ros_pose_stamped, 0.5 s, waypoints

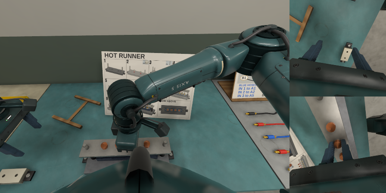R 278 31 122, 0 0 -100, -99 10 0, 20. L 294 355 145, 0 0 -100, -100 -1 0, 80. Base. Camera 110 -3 505, 70 -2 -71, -3 -100 0
right_pose: {position: {x: 0.2783, y: 0.0314, z: 0.1217}, orientation: {x: -0.669, y: 0.743, z: 0.000, w: 0.002}}
right_gripper: {position: 0.0199}
left_pose: {position: {x: 0.2945, y: 0.3548, z: 0.1454}, orientation: {x: 0.711, y: -0.703, z: -0.002, w: 0.001}}
left_gripper: {position: 0.0800}
base: {forward: 0.0000, left: 0.0000, turn_left: 0.000}

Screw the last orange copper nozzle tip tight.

right_pose: {position: {x: 0.2783, y: 0.0314, z: 0.1216}, orientation: {x: -0.294, y: 0.956, z: -0.002, w: 0.002}}
right_gripper: {position: 0.0000}
left_pose: {position: {x: 0.2945, y: 0.3549, z: 0.1451}, orientation: {x: 0.711, y: -0.703, z: -0.002, w: 0.001}}
base: {forward: -0.0002, left: 0.0000, turn_left: 0.000}
